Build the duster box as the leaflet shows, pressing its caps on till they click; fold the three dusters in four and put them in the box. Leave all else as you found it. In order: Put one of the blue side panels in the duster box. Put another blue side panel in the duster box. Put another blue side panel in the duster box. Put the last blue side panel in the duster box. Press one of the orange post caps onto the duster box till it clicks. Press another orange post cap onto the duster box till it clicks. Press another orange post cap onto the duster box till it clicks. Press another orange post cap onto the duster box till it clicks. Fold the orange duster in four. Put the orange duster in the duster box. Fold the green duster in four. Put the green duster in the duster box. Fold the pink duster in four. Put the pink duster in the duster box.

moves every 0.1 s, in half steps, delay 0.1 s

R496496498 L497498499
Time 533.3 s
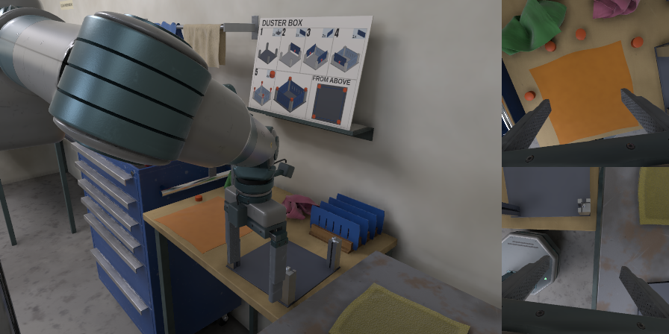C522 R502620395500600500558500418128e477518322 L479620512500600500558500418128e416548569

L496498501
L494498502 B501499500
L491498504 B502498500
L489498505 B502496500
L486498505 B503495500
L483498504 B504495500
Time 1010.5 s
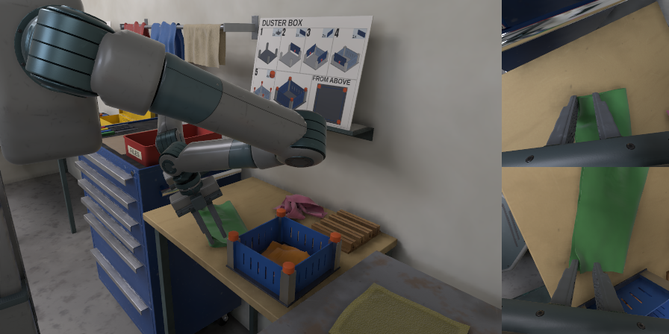C522 R478646472535593511588463529027e525558427 L460646527527590534588463530027e421542574

R486472497503506501503 L489474495499506503503
R486470497504512502500 L494470495498512504500e481484515
R490470500507520503500 L502470496496520508500e475480520
R492470503508526504500 L508468497495530511500e473470524
R496470508509532503503 L514468500493536515503e477456523
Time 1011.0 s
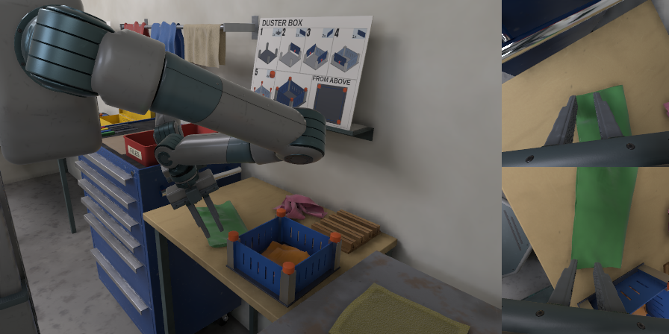C522 R476640472535593511590463521030e525557428 L459640526527591530591466523030e419539576

R497470509511536505500 L517468500491538516500e479450522
R497470509511536505500 L519470499491540516500e482448520
R497470509513536505500 L519470499491540516500
R496472512513536505504 L519472496491540516504
R495478513513538505500e497504502 L520476494491540516500e503448505
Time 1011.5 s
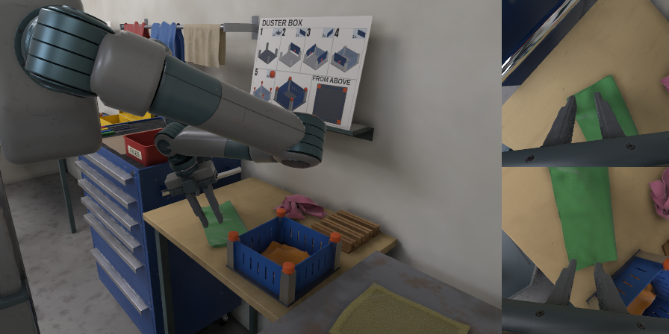C522 R475634475535593510594466495037e525559427 L463634526523596518597477498037e415529580

R494482516513538505500e497498509 L522482490491540516500e506458498
R493488522512538507500e496494515 L523486487491542516500e511472498
R491492523512538507505e494496516 L525490483491542516504e517478493
R493494525512538507500e494496516 L524494481492542517500
R491494523513536505500e493498515 L525496480492540517503
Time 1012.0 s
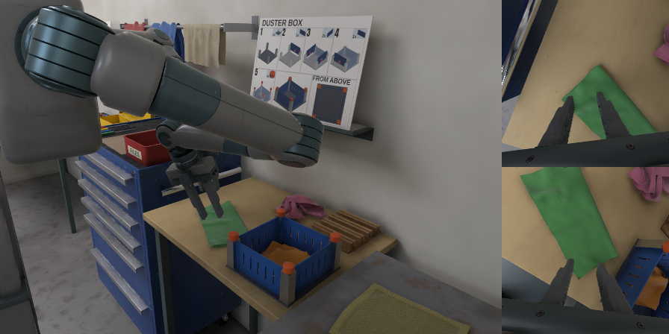C522 R474631479533594509590472466042e523560429 L467631524515599506594487470041e416521580

R491496523512536504500e492498517 L525496480491540516500
R491496523512536504504e492498517 L524496479491540516500
R491496526513536505500e492504513 L524494481491540516500
R491496526512538507500e492504510 L524494479491542516504
R491498526512538507500e494496516 L525498476491542516500
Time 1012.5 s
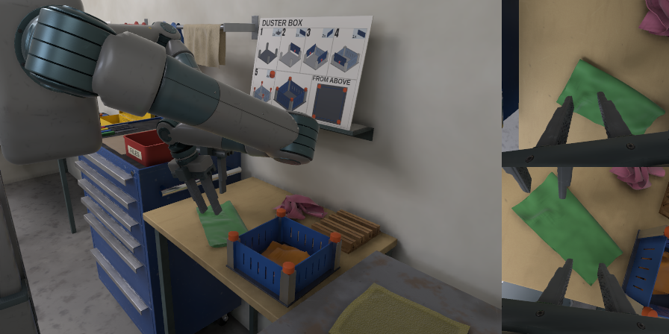C522 R472631485532594508578479441046e522560433 L473631521503600497583496444048e424516576

R491502526512536507504e494494516 L527502472491542516500
R493506529513536505500e492502513 L526506468491540516500
R493510529513536505500 L526510463491540516503
R493514529513538505500 L527512458491540516500
R494516531513538505503 L527514458492542517500
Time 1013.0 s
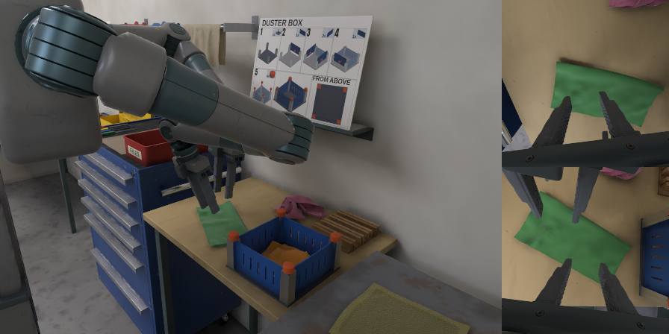C522 R471632491530595508560488421050e519561436 L478632515490599491563500422051e433516569

R494518531513538505500 L528516456492542517500
R493516529513534505500 L527516458491538516503
R494514526511532505500 L523514460492534513500
R494510523509526503500 L517510469492528510500
R494508516507520503500 L513506477496522508500
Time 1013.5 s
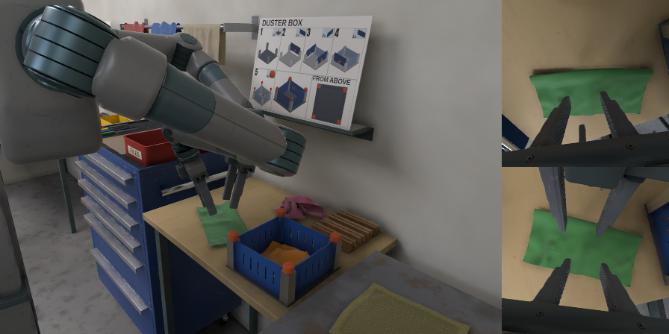C522 R470636497528596509538497407053e515567436 L484636506476597490539500408054e444524559

R497504509 L507504485498514504500
R498500504503506501500
hold
hold
L499498498500500500500
hold
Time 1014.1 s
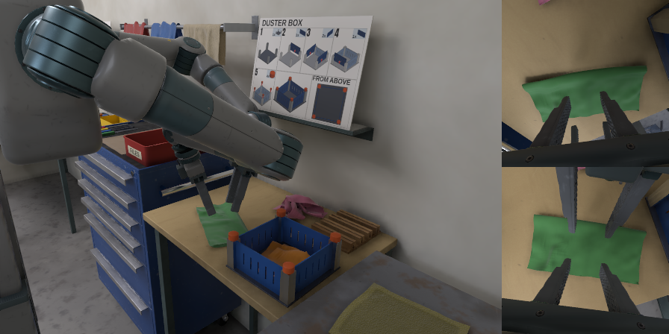C522 R470636499528596509531500405053e513570436 L486637504473596491531500405054e447527555

R499500498
R499504498e503494501 L499502498
R499508498 L499508498
R497516499 L499518498
R496524498 L499526498
R496534498 L498534497
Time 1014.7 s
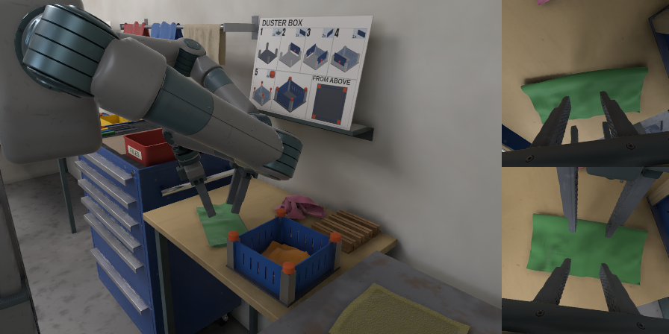C522 R469638499528596509531500405053e513570437 L486638504472596491531500405054e447528554

R498538497 L498536497
R498536497 L499536498
R498532497 L499532498
R498526497 L499528498
R498522497 L499522498
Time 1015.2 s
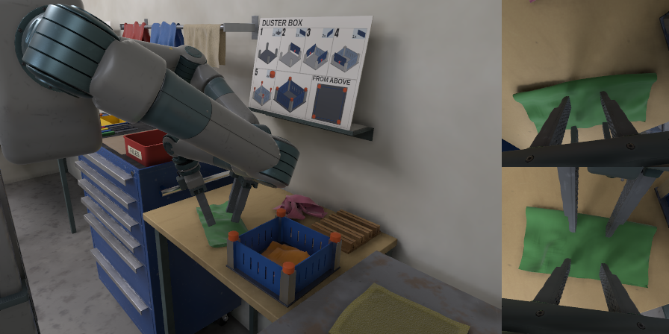C522 R469646499528596509531500405053e511573435 L486646504472596491531500405054e448533552

R499516498 L499516498
R499514498 L499512498
R499510498 L499510498
R499506498
R499506498
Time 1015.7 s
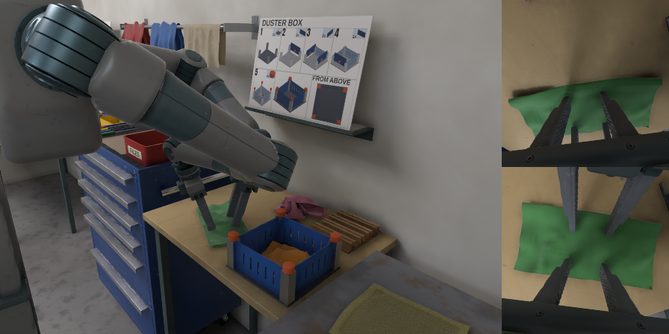C522 R469649498528596509531500405053e511575434 L486649504472596491531500405054e448536551

L497504499
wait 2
R499506498500500500490 L497504499500500500490
R499506498500500500490 L497504499500500500490
L497504499500500500490
R499506498500500500504
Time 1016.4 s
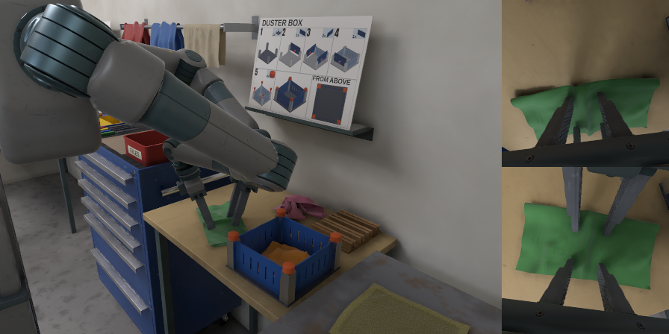C522 R469649499528596509531500405043e510575434 L486649504473596491531500405044e448536551

R499506498500500500495 L497504499500500500493
R499506498500500500490
hold
hold
R499506498500500500493 L497504499500500500492
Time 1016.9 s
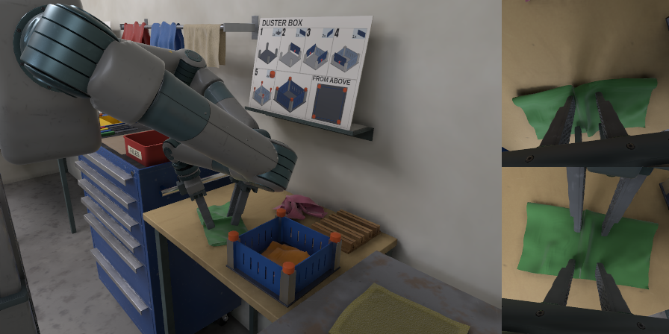C522 R469649499528595509531500405037e510575434 L486649504473596491531500405038e448536551

hold
L497504499500500500503
hold
R499506498498500501494 L497504499500500500490
L497504499500500500490
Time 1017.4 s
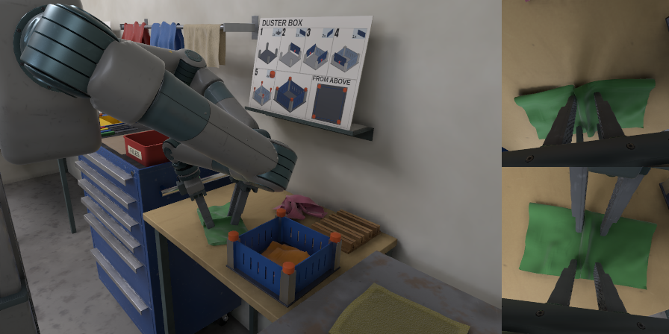C522 R469649499528595509531500405031e510575434 L486649504473596491531500405033e448536551

L497504499500500500504
R501506497500500500500
hold
hold
R499506498500500500490 L497504499500500500490
R499506498500500500490e502496503 L497504499500500500490
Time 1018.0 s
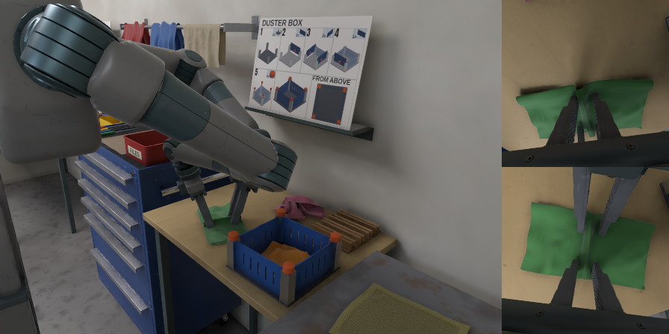C522 R469649499528596509531500405025e511575434 L486649504473596491531500405027e448536551

R499506498500500500494 L497504499500500500490
R499506496500500500503
R499506496500500500493 L497504499500500500495
R499506496500500500490
hold
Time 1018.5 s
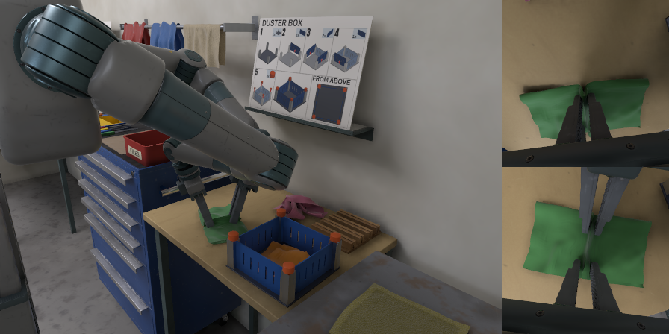C522 R469649499528596510531500405012e511575434 L486649504473596491531500405012e448536552

hold
R499506498497500499494 L497504499501500502494
R499506498497500499494 L497504499501500502494
R499506498498500501495
R499506498500500500495 L497504499500500500500
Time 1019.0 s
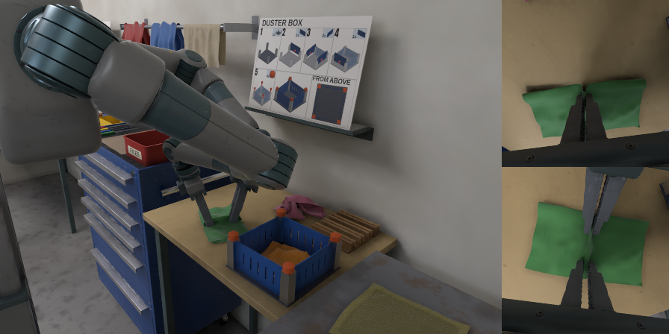C522 R469649499528595509531500405009e511575435 L486649504472596491531500405004e448536551

R499506498500500500495
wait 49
R499500496
R499496496
R499494498
R499494498500500500510
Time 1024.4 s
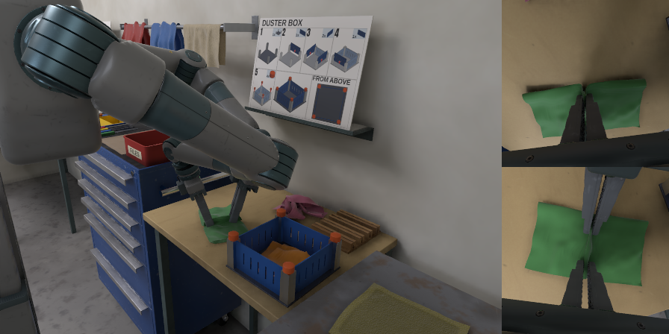C522 R469649498528595509531500405008e511575435 L486649504472596491531500405004e448536551

R498496501500500500506
R497498502500500500503
R496498505
R496498505
R498498504
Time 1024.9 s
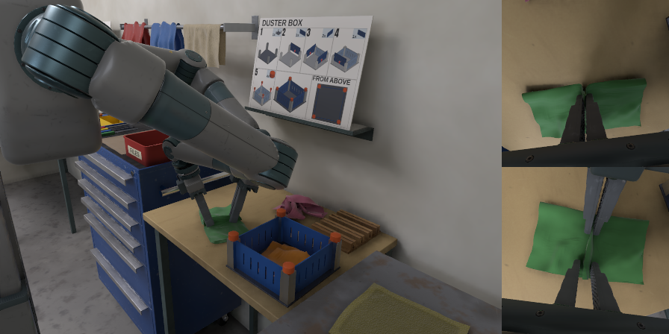C522 R469648499528596509531500405020e511575435 L486649504472596491531500405004e448536551

hold
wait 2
R497504499
R499506498
R499508498
R500506500
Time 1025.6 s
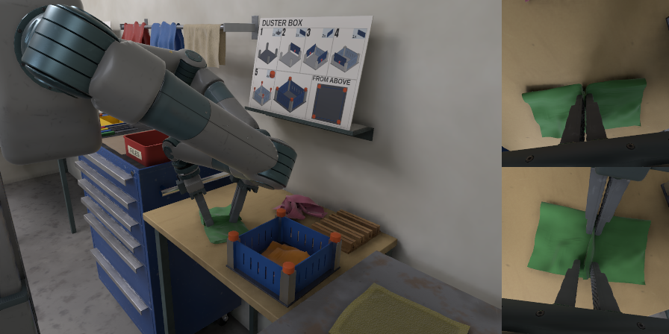C522 R469649500528596509531500405020e510575435 L486649504472596491531500405004e448536551

R500506500
hold
hold
R501506497500500500490
R501506494500500500490
R502506492500500500492
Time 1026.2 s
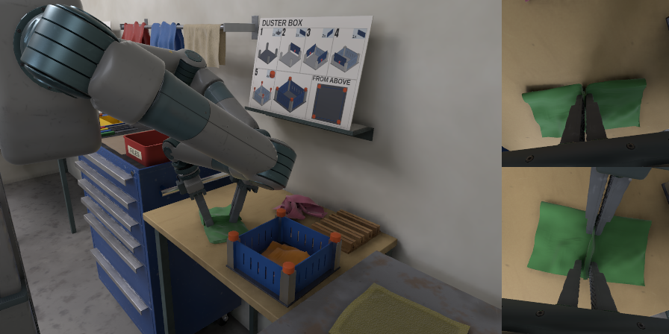C522 R469649500528596509531500405010e510575435 L486649504472596491531500405004e448536551

R502506492500500500495
R502506492
hold
hold
hold
